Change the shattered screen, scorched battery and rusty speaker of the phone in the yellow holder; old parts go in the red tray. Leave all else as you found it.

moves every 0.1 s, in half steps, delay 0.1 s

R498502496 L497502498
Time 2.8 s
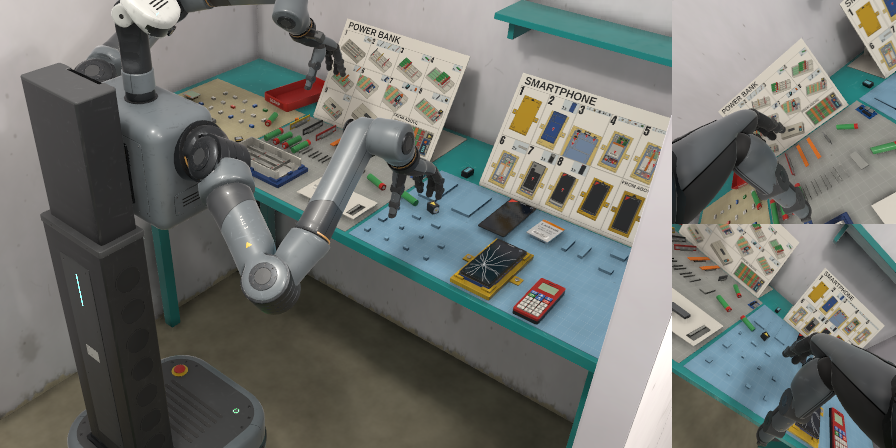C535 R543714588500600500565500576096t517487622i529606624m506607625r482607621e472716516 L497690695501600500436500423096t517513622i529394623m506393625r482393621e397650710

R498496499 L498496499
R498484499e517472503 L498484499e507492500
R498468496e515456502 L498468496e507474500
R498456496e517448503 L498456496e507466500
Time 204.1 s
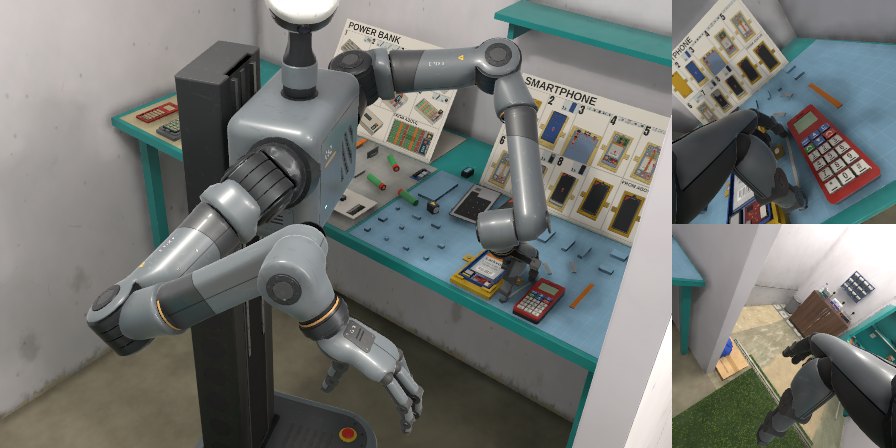C535 R513690429500600500594500467096t517487622i529606623m506607625r482607621e421691469 L601749562501600500435501424056t517503623i528405625m506456575r487459566e581647613

Lt500491501i499507501m500500499r500500499
L497504501t500486501i499512501m500500497r500500497
L497502501t501484501i499515501
Li499511500m500500497r500500497
L496500502t501491501i500508501m500500497r500500497
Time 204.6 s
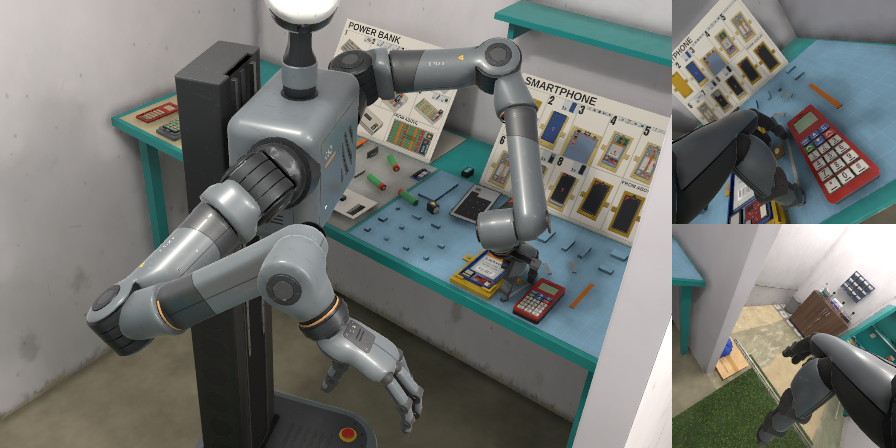C535 R513690429500600500594500467096t517487622i529606623m506607625r482607621e421691469 L601749562501600500435501424050t516499624i528409625m506456572r487459564e581647612

L496498502t501494500i500505500m500500497
L499496502t501496500i500504500m500500497r500500497
L497492501i500503500m500500497r500499498
L497488501t501497500i500502500r500499499
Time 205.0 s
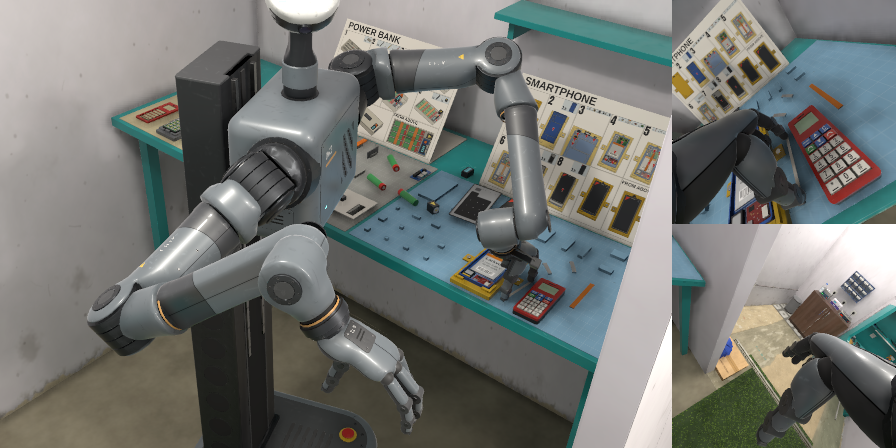C535 R513690429500600500595500467096t517487622i529606623m506607625r482607621e421691469 L601748563501600501435501424051t516499623i528408625m506456568r487459560e581647613

L497484501t500498500i500501500m500500501r500500501
L497482501m500500502r500500503
L497488501t500499500i500501500m500500503r500501503
Lm500500503r500501503
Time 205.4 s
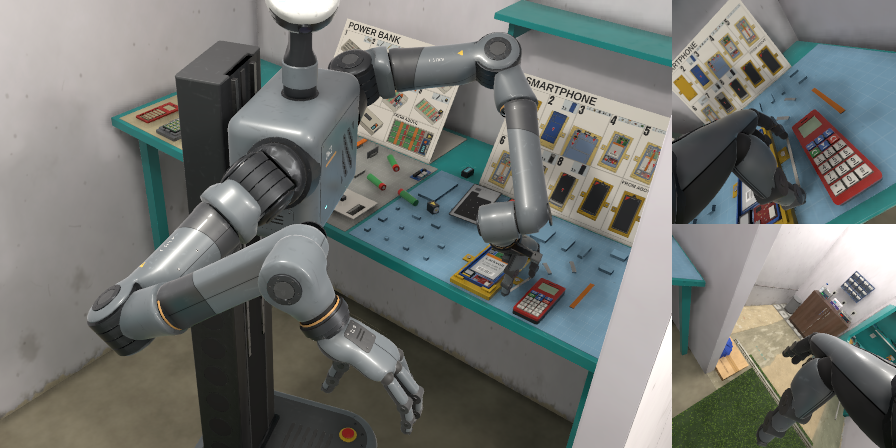C535 R513690429500600500595500467096t517487622i529606623m506607625r482607621e421691469 L601745563501600501435501424051t516499623i528408625m506456569r487459561e581644614

Lt500500501
Lt500502500i500499500m500500505r500500504
Lm500500504
hold
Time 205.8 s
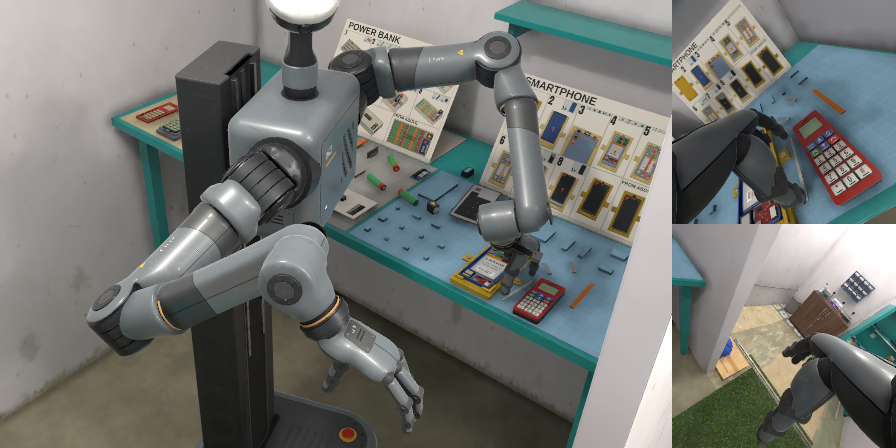C535 R513690429500600500595500467096t517487622i529606623m506607625r482607621e421691469 L601745563501600501435501424052t516500623i528408625m506456574r487460566e581644614

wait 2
L495500504t500503500i500497500
L496500507
L496500507
L496502507500502500500
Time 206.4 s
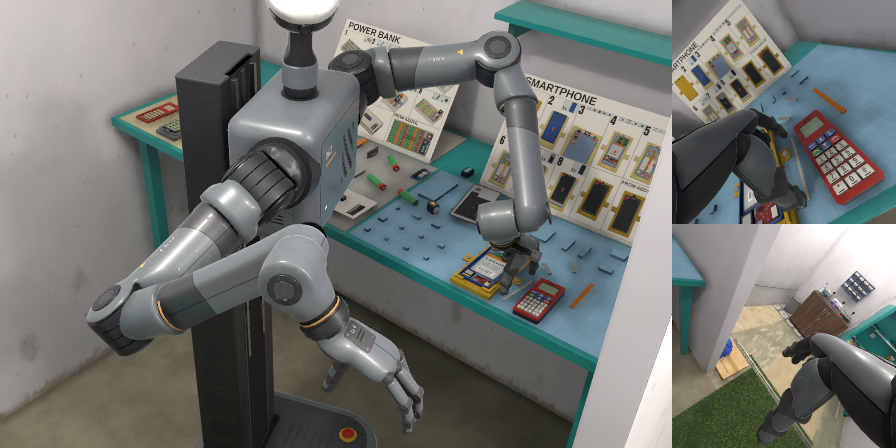C535 R513690429500600500595500467096t517487622i529606623m506607625r482607621e421691469 L601745563501600501435501424056t516503623i528405625m506456575r487460567e581644614

L495502504
hold
L497500501
hold
hold
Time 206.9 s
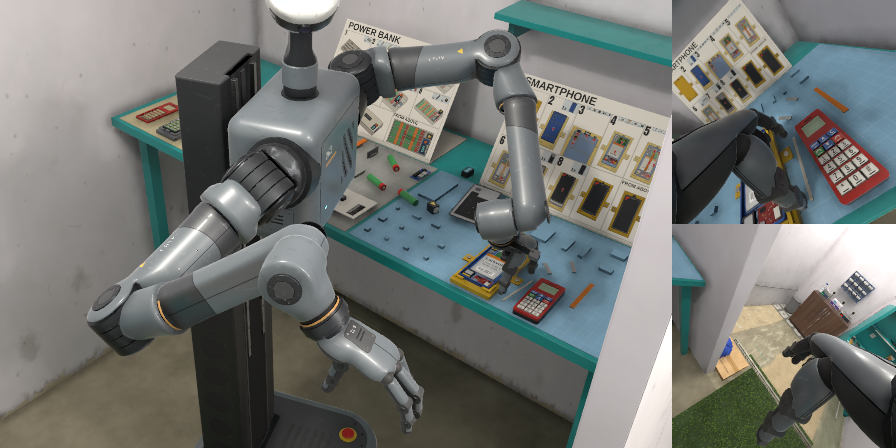C535 R513690429500600500595500467096t517487622i529606623m506607625r482607621e421691469 L600745564500600501434501425057t516504623i528405625m506456575r487460567e581644615

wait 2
L501508498
L505516496
L504518498
L500514500
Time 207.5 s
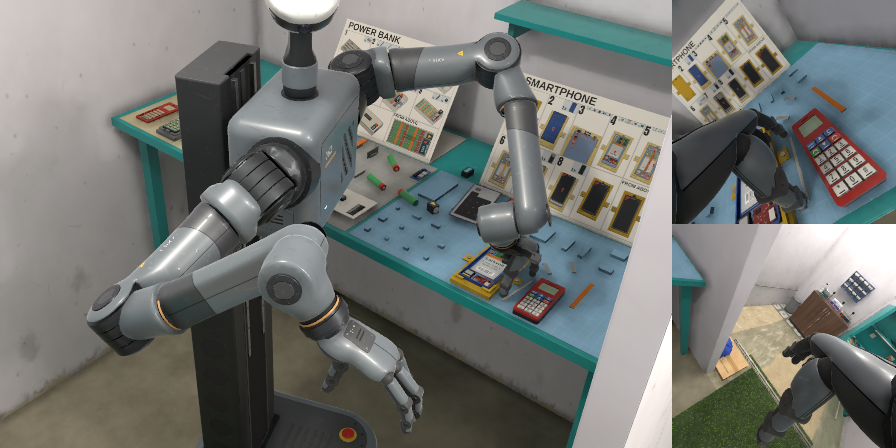C535 R513690429500600500594500467096t517487622i529606623m506607625r482607621e421691469 L601747563500600501434501425057t516504623i528405625m506456575r487460567e581645614

L497512501
L497510501
L497508501
L497508501
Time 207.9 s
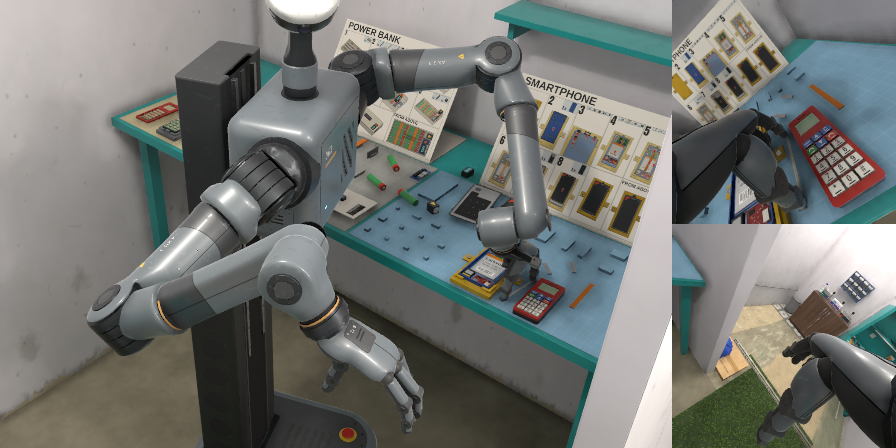C535 R513690429500600500595500467096t517487622i529606623m506607625r482607621e421691469 L601749563500600501434501425057t516504623i528405625m506456575r487460567e581646613

hold
Lt501499501
hold
hold
hold
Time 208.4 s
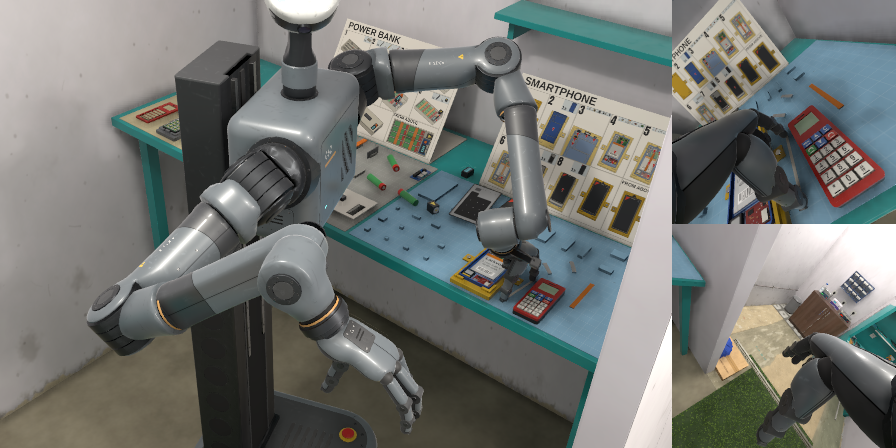C535 R513690429500600500595500467096t517487622i529606623m506607625r482607621e421691469 L601749563501600500434501425057t516503624i528404625m506456575r487460567e581647613

Lt501498500i500503500
Lt501497500i500505500
hold
Lt501496500
Lt500493501i499507501m500500499r500500499
Lt501486501i499514500m500500497r500500497
Lt501480501i499519500
Lm500500497r500500497
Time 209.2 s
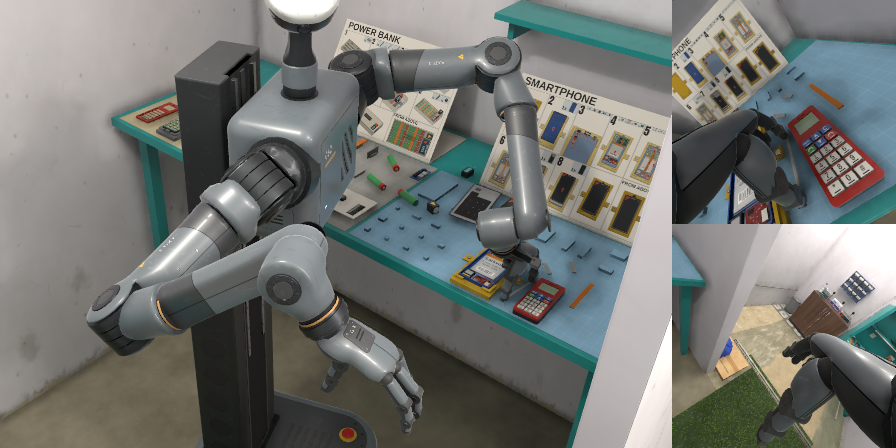C535 R513690429500600500594500467096t517487622i529606623m506607625r482607621e421691469 L601749563501600500434501425051t516500624i528409625m506456574r487459565e581647613

Lt501484501i499516500m500500497r500500497
Lt501485501i499515500m500500497r500500497
Lm500500497r500500497
Lt502486501m500500497r500500497
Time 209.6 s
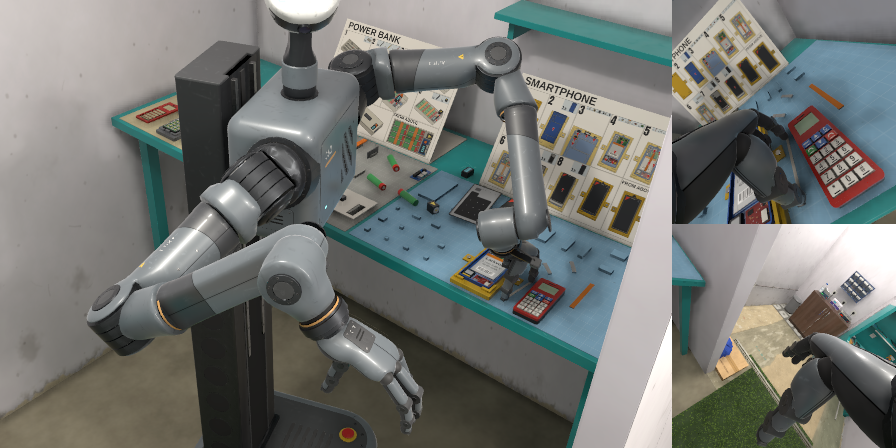C535 R513690429500600500595500467096t517487622i529606623m506607625r482607621e421691469 L601749563501600500435501424051t516500624i528409625m506456570r487459561e581647613

Lm500500497
Li499514500m500500497r500499498
hold
Lm500499498r500499498
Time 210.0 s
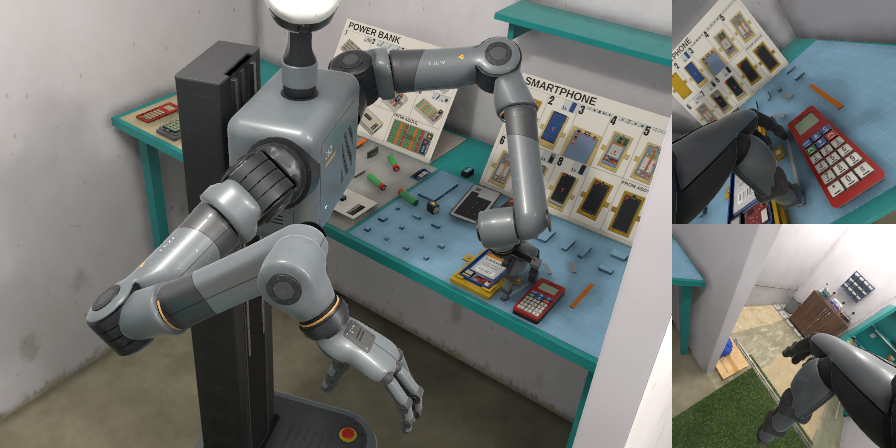C535 R513690429500600500595500467096t517487622i529606623m506607625r482607621e421691469 L601749563501600500435501424051t516500624i528409625m506456566r487459558e581647613

L496504502
L496502502
hold
L497500501
L497496501
L497494501
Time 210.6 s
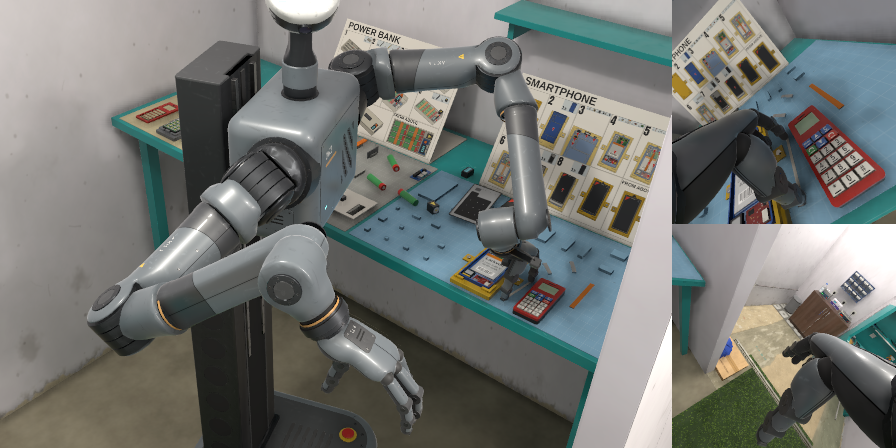C535 R513690429500600500594500467096t517487622i529606623m506607625r482607621e421691469 L601749563500600501434501425051t516500624i528409625m506455564r487458556e581647613

L497492501
L497490501
L497482501
L497478501
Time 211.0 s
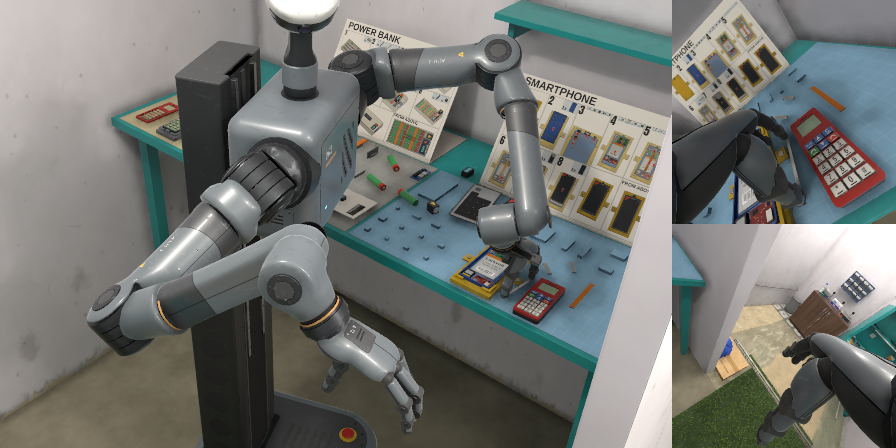C535 R513690429500600500595500467096t517487622i529606623m506607625r482607621e421691469 L601747563500600501434501425051t516500624i528409625m506455564r487458556e581646614

L497486501
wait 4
L497500501
hold
hold
L492488509500496500500
